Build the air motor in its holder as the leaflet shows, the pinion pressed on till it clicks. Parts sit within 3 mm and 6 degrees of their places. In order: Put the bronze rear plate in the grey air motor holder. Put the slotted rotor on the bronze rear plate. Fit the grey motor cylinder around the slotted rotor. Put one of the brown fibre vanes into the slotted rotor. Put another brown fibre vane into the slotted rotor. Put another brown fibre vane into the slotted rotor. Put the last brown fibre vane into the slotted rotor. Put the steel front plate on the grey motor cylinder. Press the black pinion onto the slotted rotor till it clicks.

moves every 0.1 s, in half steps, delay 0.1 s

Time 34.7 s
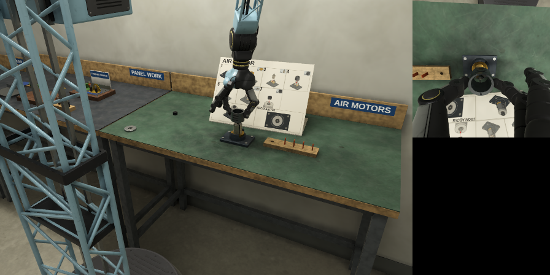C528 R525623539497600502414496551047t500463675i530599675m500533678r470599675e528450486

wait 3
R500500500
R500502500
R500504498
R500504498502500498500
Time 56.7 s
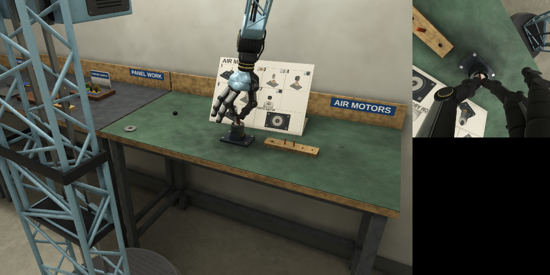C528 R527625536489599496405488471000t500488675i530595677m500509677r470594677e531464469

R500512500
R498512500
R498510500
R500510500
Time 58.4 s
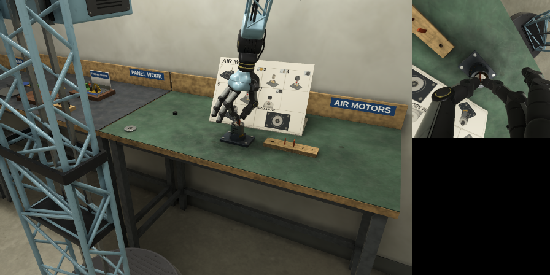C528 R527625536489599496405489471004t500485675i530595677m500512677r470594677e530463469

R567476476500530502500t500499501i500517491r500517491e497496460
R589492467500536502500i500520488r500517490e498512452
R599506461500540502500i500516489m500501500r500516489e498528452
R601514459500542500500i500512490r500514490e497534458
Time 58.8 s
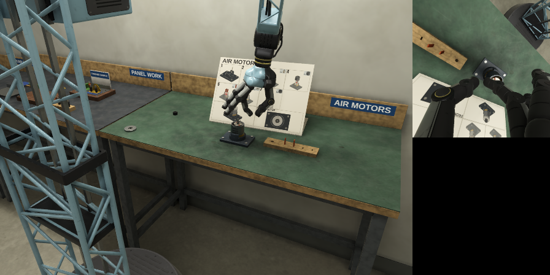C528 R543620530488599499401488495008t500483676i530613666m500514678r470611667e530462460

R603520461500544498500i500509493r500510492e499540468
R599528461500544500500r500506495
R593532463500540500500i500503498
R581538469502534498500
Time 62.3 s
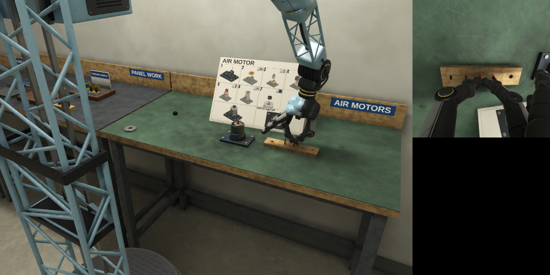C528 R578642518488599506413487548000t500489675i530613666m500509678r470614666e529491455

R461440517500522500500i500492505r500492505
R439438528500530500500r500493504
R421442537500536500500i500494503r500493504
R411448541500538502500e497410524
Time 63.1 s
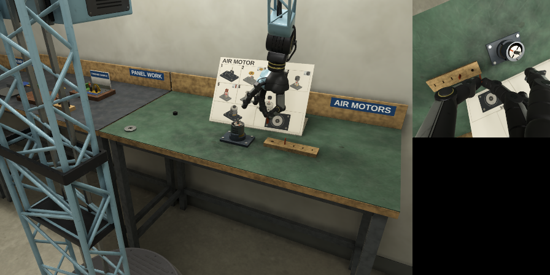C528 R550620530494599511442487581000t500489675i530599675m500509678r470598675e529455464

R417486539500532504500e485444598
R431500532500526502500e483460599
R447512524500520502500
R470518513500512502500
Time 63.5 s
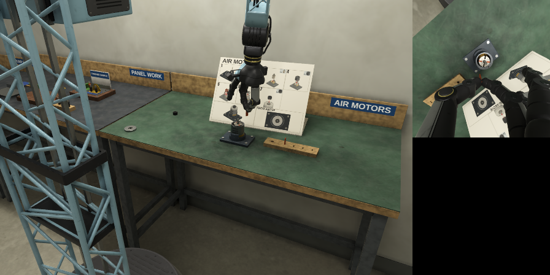C528 R534616537495599513462487591000t500489675i530595676m500509678r470594676e525441486

R488520504
R498514500500502500500
R500506498
hold
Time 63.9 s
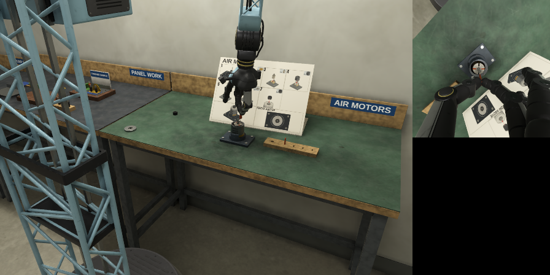C528 R529620539496599513470486594000t500489675i530595677m500509678r470594676e524442496

hold
hold
hold
hold
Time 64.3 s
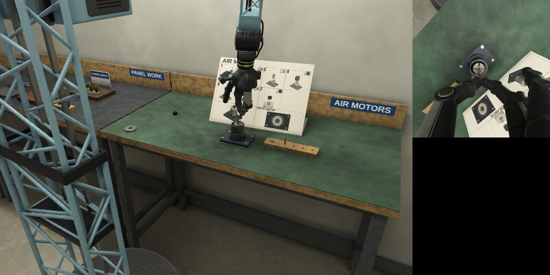C528 R528620540496599513470487594000t500489675i530595677m500509678r470594676e524442496

hold
hold
R500502500
R500506500
R500508500
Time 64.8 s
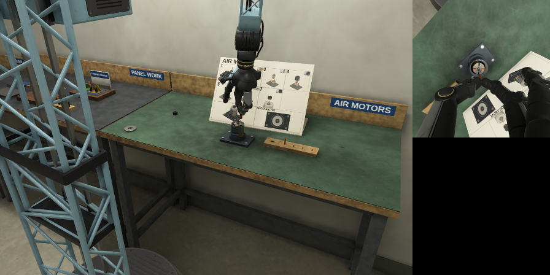C528 R529621540496599513470487594000t500489675i530595677m500509678r470594676e524442497

R500508500498502500500
R500508500
R500508500
R500508498
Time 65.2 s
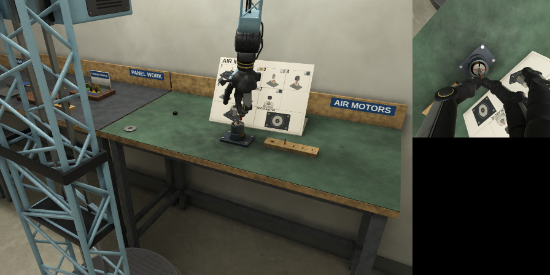C528 R528622540496599512470487595000t500489675i530595677m500509678r470594676e524443498

R500508498
R498510500
R498510500
R500510500
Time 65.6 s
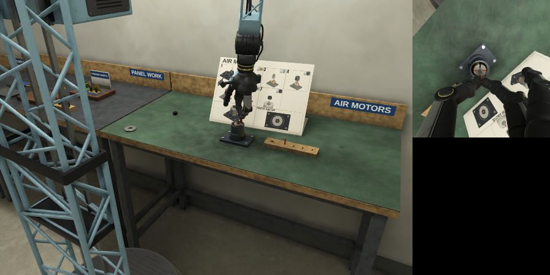C528 R529624539496599512470487595000t500489675i530595677m500509678r470594676e524445499

R500510500
R500510500
R500508500500502500500
R500506500
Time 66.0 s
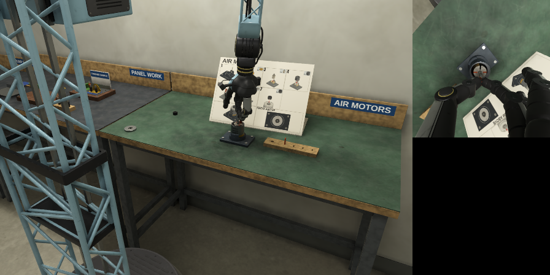C528 R528626539496599512470487595000t500489675i530595677m500509678r470594676e524447501

hold
hold
R500500500
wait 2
R500502500t500510495m500483492
Rt500504499m500494498
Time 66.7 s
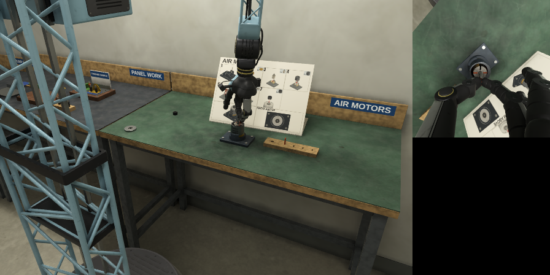C528 R529628539496599512471487595000t500489675i530595677m500509678r470594676e524447501

Rt500499500m500501500
R500498500
R500496500
R500492500t500499499m500500499
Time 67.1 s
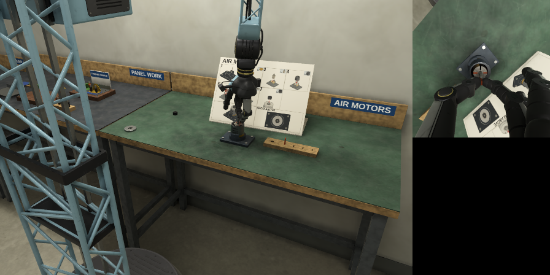C528 R529628540496599512471487595001t500487676i530595677m500511678r470594676e524448501

R500480500t500497500i500504498m500503500r500504498
R502468498500498500500t500496500m500503500
R510462494500490500500t500497500
R522466489500482500500i500514492r500512494
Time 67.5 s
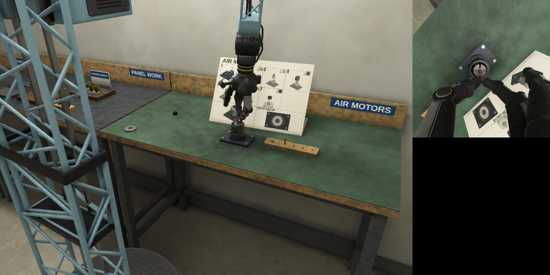C528 R529624539496599512471487595005t500485675i530597675m500513678r470596675e524444499

R545478479500476500500t500499500i500516490r500520489
R561490474500472502500i500516490r500519488
R575502466500466502500i500515489r500513491
R585512461500460500500r500509493
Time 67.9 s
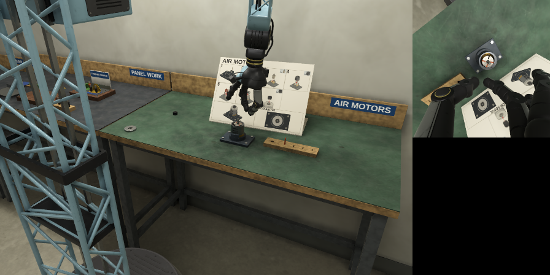C528 R537618536494599511455488588008t500484675i530613666m500514678r470614665e527447477

R589522461502458498500i500507494r500506495
R589530463502458498500r500504497
R581536465500460498500r500502498
R569540468500462498500r500501499e505566484
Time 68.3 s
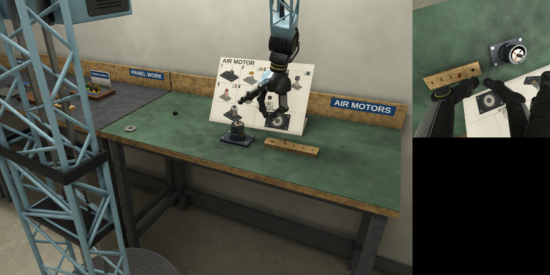C528 R557623527490599509430487570008t500483675i530624658m500514678r470623658e530463458

R553542478500468498500e502560492
R539542483500476498500e502556498
R522536491500484498500
R512526496500492498500
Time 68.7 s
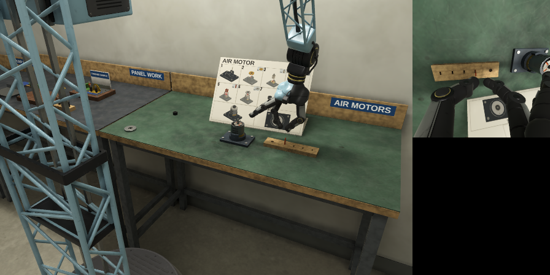C528 R569632522488599507415486551008t500483675i530624657m500514678r470624657e530477455

R502516500
hold
hold
hold
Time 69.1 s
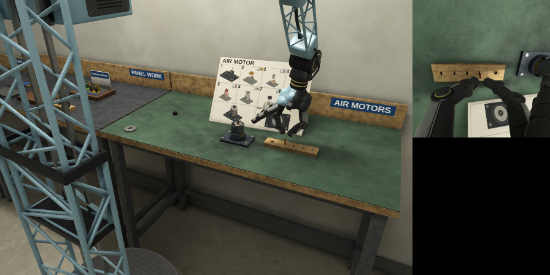C528 R570635521488599506413487548008t500483675i530624657m500514678r470624657e530481456

hold
R500514502
R500526502
R498530502500498500500
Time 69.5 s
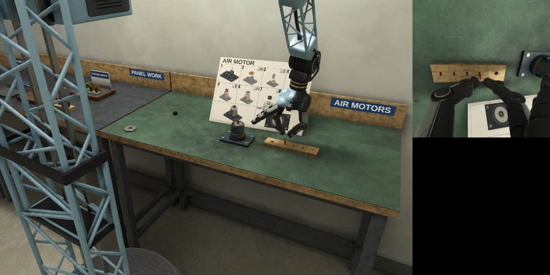C528 R570637521489599506413487548008t500483675i530624657m500514678r470624657e530482456

R500524502
R498520500
R498514500
R502506500
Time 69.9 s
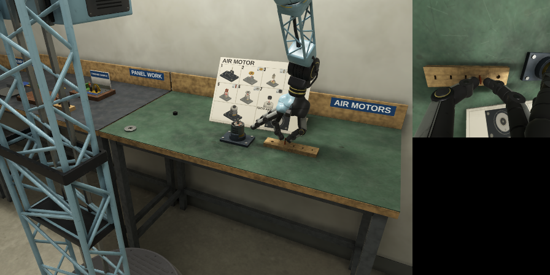C528 R570643522488599506413487547008t500483675i530624657m500514678r470624657e530487458

R502502500
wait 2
Rt500501500m500498500
Rt500504500m500495500
hold
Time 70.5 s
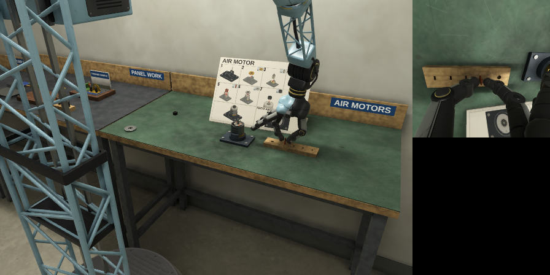C528 R570643522489599506413487547008t500483675i530624657m500514678r470624657e530487458

Rt500504501m500495500
Rt500504501m500496500
Rt500502499m500495498r500499501
Rt500507496i500495505m500486493r500494505
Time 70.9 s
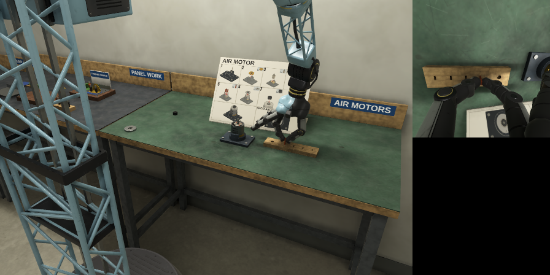C528 R570643522489599506413487547000t500487676i530624657m500510679r470624657e530487458

Rt500512493i500493506m500478488r500493506
Rt500513493i500493506m500478488r500492506
Rt500514494i500492506m500478489r500492506
Ri500492506r500492506
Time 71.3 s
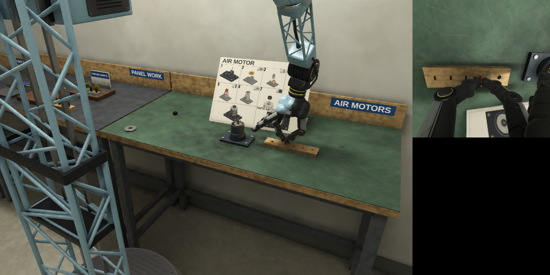C528 R570643522489599506413487547000t500488675i530618662m500508677r470618663e530487458

Ri500492506r500492505
Ri500492505r500492505
R500496500i500493504r500492505
R500484500r500492505
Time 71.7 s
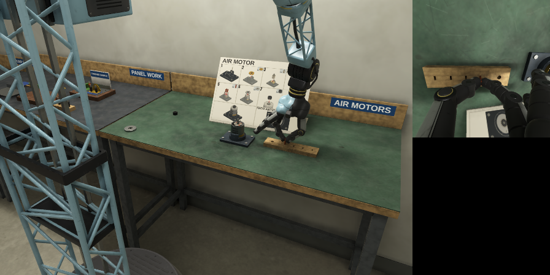C528 R570643522489599506413487547000t500488675i530609669m500508677r470608669e530487458

R496468500500504500500i500494503r500492505
R482452505500512500500i500494503r500494503e500450490
R464444513500522500500i500494503
R443442520500532500500i500495502
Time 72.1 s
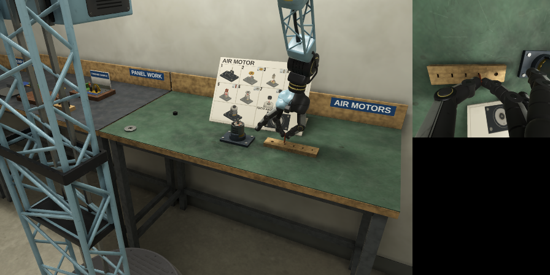C528 R569637522489599507415487551000t500488675i530601673m500509677r470599675e530481457

R423444527500536502500i500496502r500497501
R411452531500538502500e495410536
R409458531500540502500e492412552
R405464533500540502500e490416576
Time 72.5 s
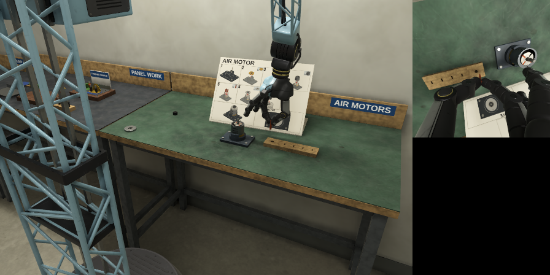C528 R554625527492599509431488571000t500488675i530596676m500509677r470595676e530461462

R405470533500538502500
R419482529500532502500
R433490524500526502500e481456593
R443498520500522502500e479470593
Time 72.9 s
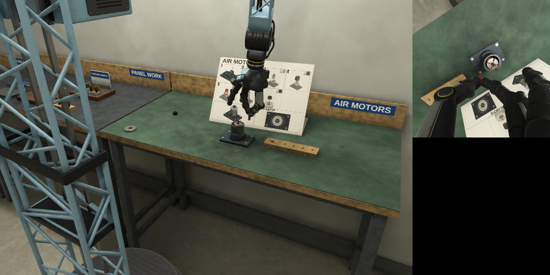C528 R534619534495599511454487588000t500488675i530596676m500509677r470595676e526443483

R453508516500518502500e475480603
R459516515500516500500e472492607
R476518509500510500500e479506577
R488520502500506500500
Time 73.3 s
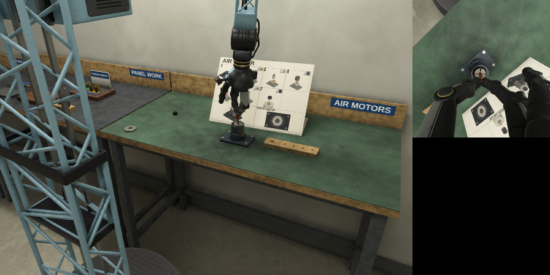C528 R524620537496599513467487594000t500488675i530596676m500509677r470595676e521439505

R498514498
R500506500
hold
hold
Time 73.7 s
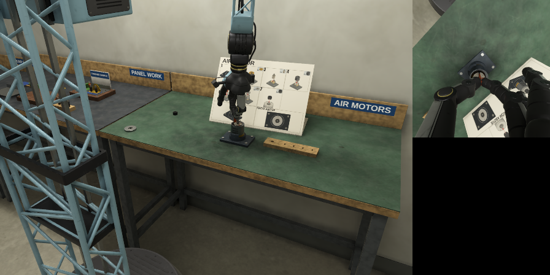C528 R523623538496599513470487594000t500488675i530596676m500509677r470595676e519440512

hold
hold
hold
R500502500498500500500
R500506500
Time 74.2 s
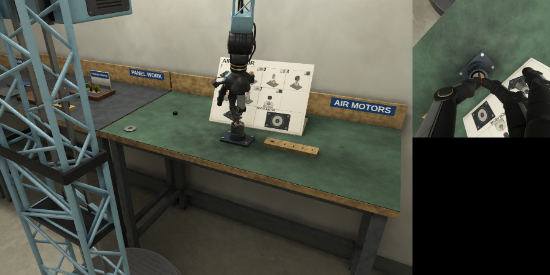C528 R522623538496599512470487594000t500488675i530596676m500509677r470595676e519440512

R500510500496500502500
R500512498
R500510498
R500508500
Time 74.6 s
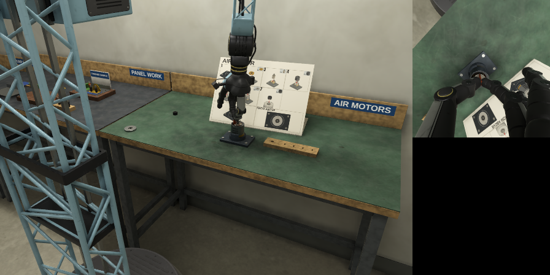C528 R522625538495599510470489595000t500488675i530596676m500509677r470595676e520442511

R500510502
R500510500
R500508500
hold
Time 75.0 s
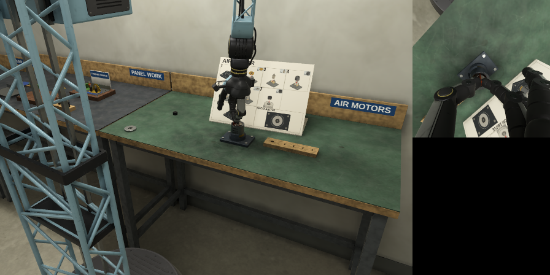C528 R523627538496599510470489595000t500488675i530596676m500509677r470595676e521444512

hold
hold
R500500500t500510496m500482492r500501499
Rt500493504i500507496m500503503r500508496
Rt500461510i500517491m500535508r500517491
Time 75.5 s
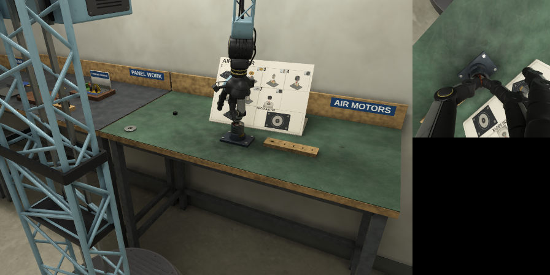C528 R522628538496599510470489595000t500488675i530596676m500509677r470595676e520445513

Rt500434505i500517490m500566505r500522487
Rt500436500i500516489m500573497r500519487
Rt500454494i500509493r500515489
Rt500474493i500509493m500524493
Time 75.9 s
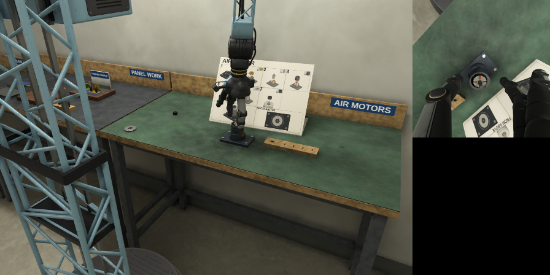C528 R522628538496599510470489595108t500435684i530612668m500566685r470616664e520445513

Rt500484494
Ri500505496
R500494500t500499497i500505495m500498499
R500480500t500505499m500494500
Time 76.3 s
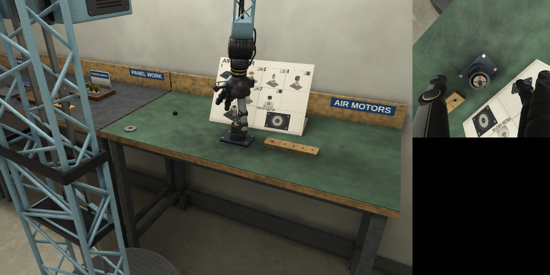C528 R522628538496599510470489595152t500409677i530620661m500590678r470624657e520445513

R496470500t500508499m500491500
R488466504t500509499m500490500
R476472507t500509499m500490499
R458482513t500508499m500490499
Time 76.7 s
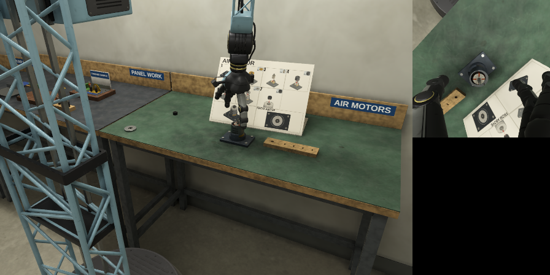C528 R521622538496599510470489595139t500417676i530624657m500580679r470624657e519439512

R443490518498500498500t500507500m500490500
R431494522t500507500m500490500e436488620
R423498525t500507500m500489500e438496606
R421502523496500500500t500507500m500489500e435502602
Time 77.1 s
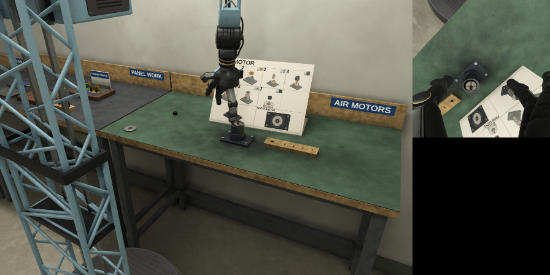C528 R510620541496599510470489595118t500426676i530624657m500567678r470625657e509435531

R417504523496500500500t500508500m500489500e429508602
R415506525496500498500t500508500m500489500e425512598
R415508525t500509500m500488498e423514594
R417510525t500509500m500488493e421518587
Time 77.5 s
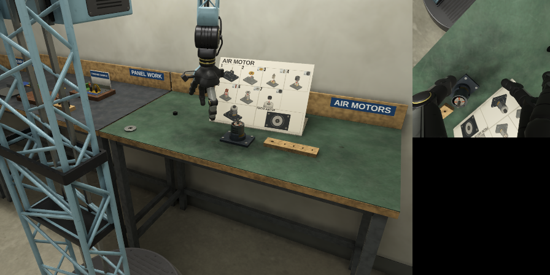C528 R492620546497600508470491595096t500434676i530624657m500553678r470625657e494436553

R417512523498500500500t500509500m500488488e421516579
R417512525496500500500t500509500m500495493
R415512525t500509500m500496493
R417512525t500509496m500498495
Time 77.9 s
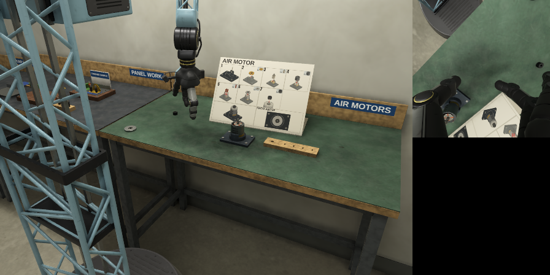C528 R474623552498600506470493595071t500444676i530624657m500539668r470625657e477440570

R417514523498500498500t500510491
R417514523t500511487
R417516525496498500500t500505493
R419516525t500504493
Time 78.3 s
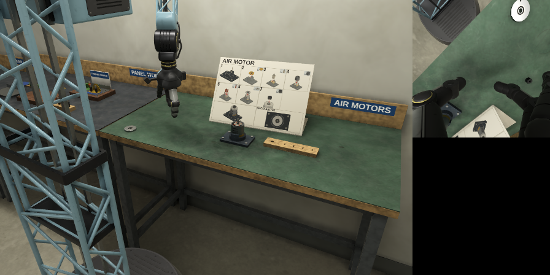C528 R456626557499600505470495595056t500457669i530624657m500536663r470625657e458445583

R419518525498500500500t500502498m500499500
R417518523t500501502i500498503m500494498r500497502
R417520523498500498500t500498502i500501500m500501500r500500499
R419520525t500500499m500500501r500501499
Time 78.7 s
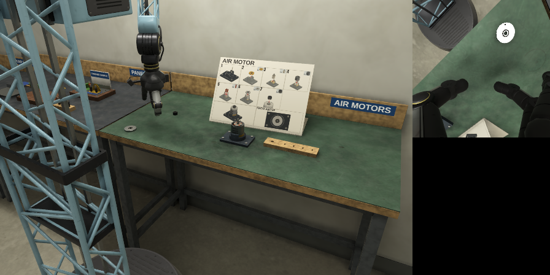C528 R438629562499600503470497595050t500461663i530624657m500535663r470624658e439449591

R419520525498500500500t500500497i500501499m500503501
R423522522t500501497
R429524520498500500500
R437524518t500500499
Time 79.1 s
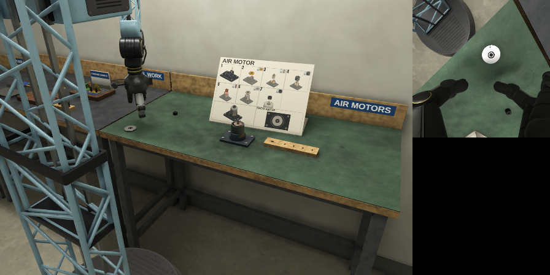C528 R423633567499600501470499595051t500461662i530625657m500536663r470625656e420453596

R447524516
R462524511498498500500
R474524507
R486520506500500500500
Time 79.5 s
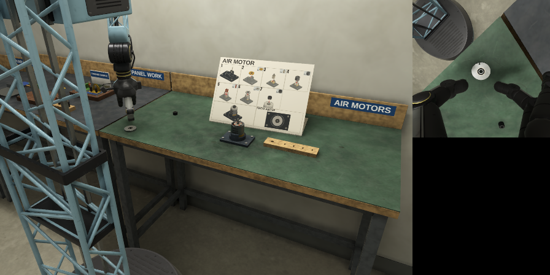C528 R409640570500600500470500595052t500462661i530625657m500536663r470625657e408458598

R494516500
hold
R500502500
hold
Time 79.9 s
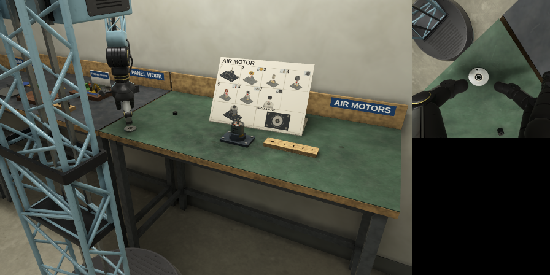C528 R407643571500600499470501595052t500462661i530625657m500536663r470625657e406461598

hold
hold
R506514494
R510528490
R506536492
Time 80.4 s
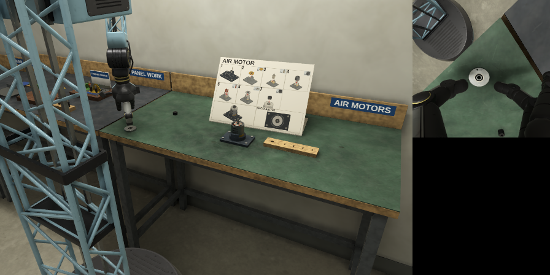C528 R408645570500600499470501595052t500462661i530625657m500536663r470625657e406463598

R502536498
R500528500
R500518498
R500508500
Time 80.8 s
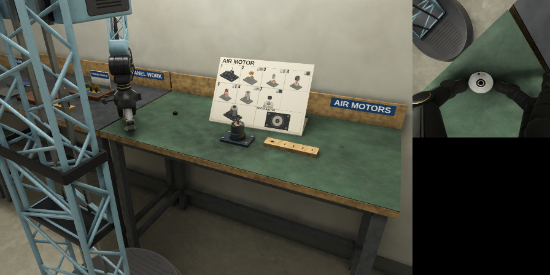C528 R409652570500600499470501595052t500462661i530625657m500536663r470625657e407470599

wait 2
Rt500502497m500498497
Rt500505497m500495497
hold
Rm500496499
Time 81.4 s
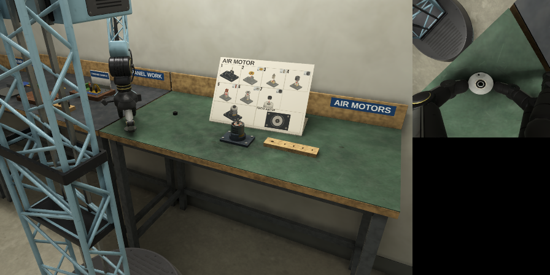C528 R409653570500600500470500595048t500463659i530625657m500534661r470625657e407472599

Rt500497502m500495500
Rt500501501i500499501m500493498r500499501
Rt500511498i500494505m500481492r500494505
Rt500520492i500493506m500472484r500493506
